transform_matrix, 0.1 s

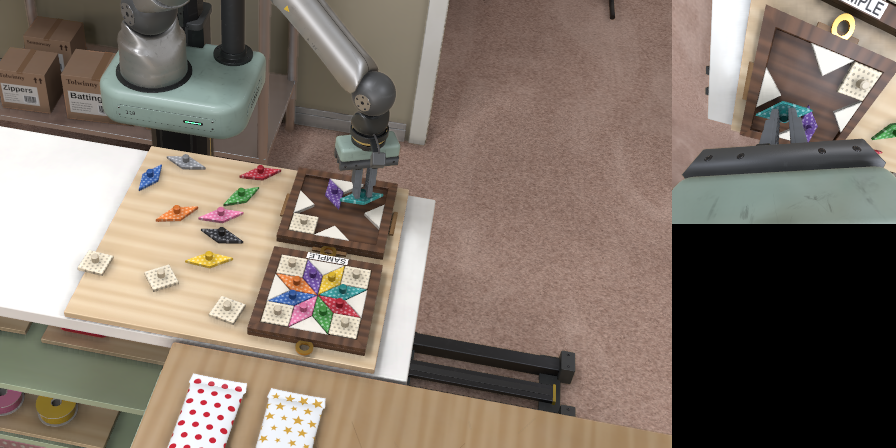R 344 509 75, 0 0 -100, 40 -92 0, 13. Camera 1719 621 1265, -73 -8 -68, -17 98 7
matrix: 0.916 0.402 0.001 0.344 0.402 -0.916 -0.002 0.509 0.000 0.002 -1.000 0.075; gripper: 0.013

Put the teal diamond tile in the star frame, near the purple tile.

matrix: 0.923 0.384 0.002 0.342 0.384 -0.923 0.001 0.511 0.002 -0.001 -1.000 0.064; gripper: 0.000
